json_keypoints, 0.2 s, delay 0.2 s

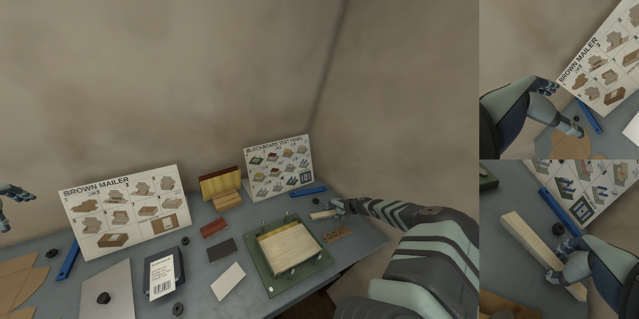R 402 -643 19, 0 1 -100, 98 -19 0, 30, tips 13 18 104, 20 60 105, 5 61 105, -8 34 55. L 581 403 359, 0 0 -100, -100 0 0, 81, tips 13 10 103, 18 -89 104, 3 -89 105, -11 -90 102. Base. Head -22 37. Camera 134 -34 717, 74 -30 -60, -38 -93 0
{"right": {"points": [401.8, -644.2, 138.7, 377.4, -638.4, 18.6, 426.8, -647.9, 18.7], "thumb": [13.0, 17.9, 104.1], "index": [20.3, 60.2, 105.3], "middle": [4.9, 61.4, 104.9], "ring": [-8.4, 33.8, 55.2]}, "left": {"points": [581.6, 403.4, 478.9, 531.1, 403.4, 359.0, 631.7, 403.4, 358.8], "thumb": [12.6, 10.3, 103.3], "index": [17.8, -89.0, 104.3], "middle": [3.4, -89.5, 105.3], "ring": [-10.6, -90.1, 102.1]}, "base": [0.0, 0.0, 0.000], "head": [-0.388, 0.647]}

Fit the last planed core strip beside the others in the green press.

{"right": {"points": [401.7, -644.6, 138.5, 389.0, -641.0, 18.5, 414.9, -646.0, 18.5], "thumb": [13.4, 33.1, 101.4], "index": [19.0, 49.9, 103.8], "middle": [5.1, 51.8, 103.8], "ring": [-8.4, 33.8, 53.2]}, "left": {"points": [581.7, 402.9, 478.9, 531.2, 403.0, 359.0, 631.8, 403.0, 358.9]}}
